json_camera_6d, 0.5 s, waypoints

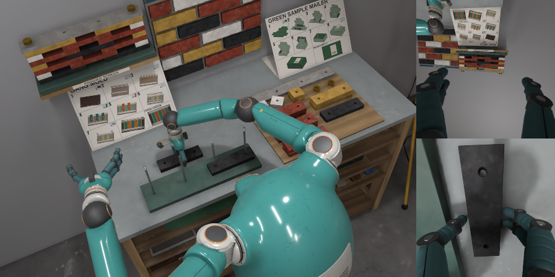R -116 77 1796, 10 63 77, -40 -68 61, 63, tips 0 -42 145, 12 38 147, -12 38 147. L -338 69 1254, -25 -53 81, -96 28 -11, 126, tips 0 75 145, 12 -74 147, -12 -74 147. Base. Camera 1421, -10 -65 -76
{"right": {"position": [-0.116, 0.077, 1.796], "rotation": [-0.913, 0.364, -0.184, -0.397, -0.684, 0.612], "gripper": 0.063, "thumb": [0.000, -0.042, 0.145], "index": [0.012, 0.038, 0.147], "middle": [-0.012, 0.038, 0.147]}, "left": {"position": [-0.338, 0.069, 1.254], "rotation": [0.166, 0.799, 0.578, -0.955, 0.276, -0.108], "gripper": 0.126, "thumb": [0.000, 0.075, 0.145], "index": [0.012, -0.074, 0.147], "middle": [-0.012, -0.074, 0.147]}, "base": [0.000, 0.000, 0.000]}

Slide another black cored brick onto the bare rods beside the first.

{"right": {"position": [-0.100, 0.073, 1.800], "rotation": [-0.916, 0.358, -0.179, -0.388, -0.682, 0.620], "gripper": 0.062, "thumb": [0.000, -0.040, 0.146], "index": [0.012, 0.040, 0.147], "middle": [-0.012, 0.039, 0.147]}, "left": {"position": [-0.338, 0.069, 1.254], "rotation": [0.166, 0.799, 0.578, -0.955, 0.276, -0.108], "gripper": 0.126, "thumb": [0.000, 0.075, 0.145], "index": [0.012, -0.074, 0.147], "middle": [-0.012, -0.074, 0.147]}, "base": [0.000, 0.000, 0.000]}
